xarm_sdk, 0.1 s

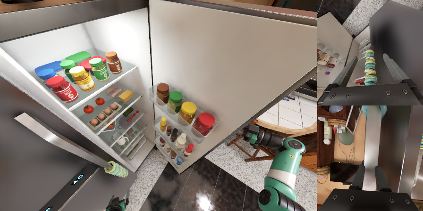R 425 -446 1330, 81 53 -26, -55 83 -1, 24. L 329 199 985, 48 0 -88, 0 100 0, 80. Base. Camera 272 -25 1835, 59 -20 -78, -32 -95 0
right.set_servo_cartesian([424.7, -446.2, 1330.1, -177.2, 75.0, -143.7])
right.set_gripper_position(258)
left.set_servo_cartesian([329.3, 199.3, 984.6, -179.9, 28.7, -180.0])
left.set_gripper_position(850)
base.move(0.0, 0.0, 0.0)

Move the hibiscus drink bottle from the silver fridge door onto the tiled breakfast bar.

right.set_servo_cartesian([455.5, -494.2, 1328.7, -179.8, 71.9, -152.1])
right.set_gripper_position(199)
left.set_servo_cartesian([329.5, 199.6, 984.6, -180.0, 28.7, -180.0])
base.move(-0.1, 0.1, 0.0)
